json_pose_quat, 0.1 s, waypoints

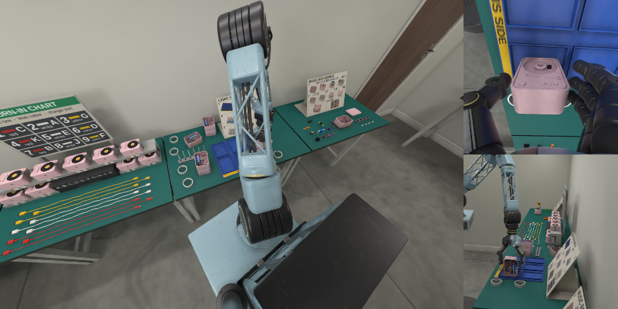R 450 -385 889, -1 -8 -100, 97 -22 1, 100, tips 0 -63 176, 30 61 178, 0 61 178, -30 60 178. Camera 2 161 1696, 49 -34 -80, -57 -82 0
{"arm": {"position": [0.450, -0.385, 0.889], "rotation": [0.030, 0.781, 0.623, -0.029], "gripper": 0.100, "thumb": [0.000, -0.063, 0.176], "index": [0.030, 0.061, 0.178], "middle": [0.000, 0.061, 0.178], "ring": [-0.030, 0.060, 0.178]}}

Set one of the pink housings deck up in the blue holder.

{"arm": {"position": [0.451, -0.380, 0.888], "rotation": [0.111, 0.769, 0.615, -0.132], "ring": [-0.030, 0.061, 0.178]}}
